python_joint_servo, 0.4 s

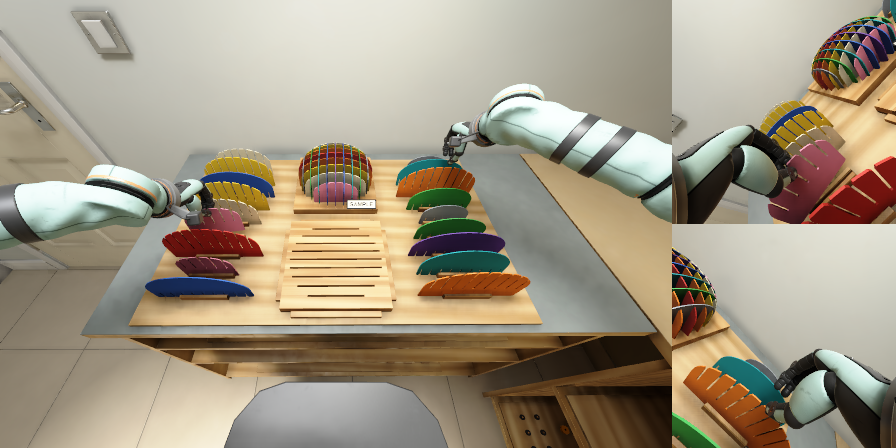R joints 74 66 -61 90 76 -68 67, 641 -278 1006, 12 0 -99, 99 0 12, 16, tips 13 25 104, 18 54 105, 4 54 105. L joints 67 87 -69 128 62 -67 93, 490 281 971, 13 0 -99, -99 0 -13, 0, tips 15 -37 101, 18 -47 104, 4 -45 101. Torso joints 252. Base. Head 0 45. Camera 136 1 1372, 62 0 -78, 0 -100 0
right.servo_j([1.292, 1.146, -1.070, 1.562, 1.323, -1.182, 1.163])
right.gripper.move(0.016)
right.move_thumb(0.013, 0.025, 0.104)
right.move_index(0.018, 0.054, 0.105)
right.move_middle(0.004, 0.054, 0.105)
left.servo_j([1.167, 1.517, -1.197, 2.225, 1.081, -1.173, 1.628])
left.gripper.move(0.000)
left.move_thumb(0.015, -0.037, 0.101)
left.move_index(0.018, -0.047, 0.104)
left.move_middle(0.004, -0.045, 0.101)
torso.move(0.252)
base.move(0.000, 0.000, 0.000)
head.move(0.001, 0.777)

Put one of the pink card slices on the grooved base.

right.servo_j([1.287, 1.140, -1.072, 1.553, 1.318, -1.174, 1.158])
right.gripper.move(0.017)
right.move_thumb(0.013, 0.024, 0.104)
left.servo_j([1.390, 1.524, -1.125, 2.228, 1.428, -1.359, 1.583])
left.move_thumb(0.016, -0.050, 0.095)
left.move_index(0.017, -0.038, 0.100)
left.move_middle(0.004, -0.040, 0.098)
torso.move(0.254)
head.move(-0.001, 0.776)
